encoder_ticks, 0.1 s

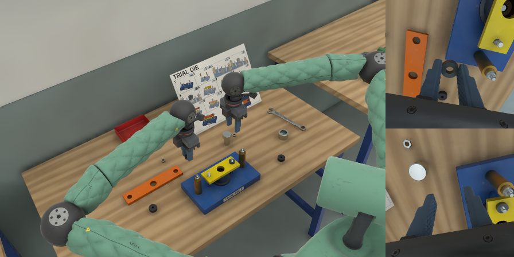R joints 115 33 -103 106 109 -85 -30, 722 -54 170, 1 -1 -100, -98 -18 -1, 40. L joints 106 48 -91 117 -76 95 -11, 667 173 167, -1 0 -100, -98 -18 1, 23. Torso joints 497. Base. Camera -199 479 1147, 68 -27 -68, -42 -91 -7
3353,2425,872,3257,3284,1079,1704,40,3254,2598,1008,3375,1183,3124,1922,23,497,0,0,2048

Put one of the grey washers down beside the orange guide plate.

3364,2412,878,3307,3296,1092,1764,40,3240,2607,998,3326,1157,3123,1862,0,497,0,0,2048
